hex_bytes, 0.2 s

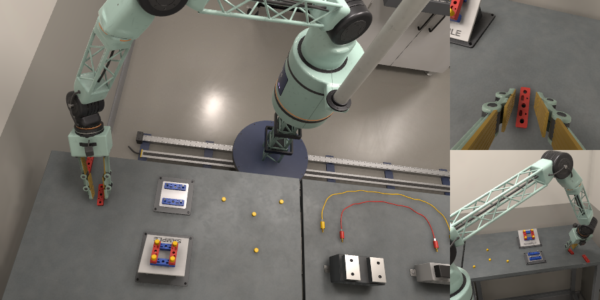R -321 1184 367, 4 79 -61, -100 0 -6, 40. Base. Camera 1226, 11 90 42, 99 -12 0

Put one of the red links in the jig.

7C97FD852800800800C67800800800
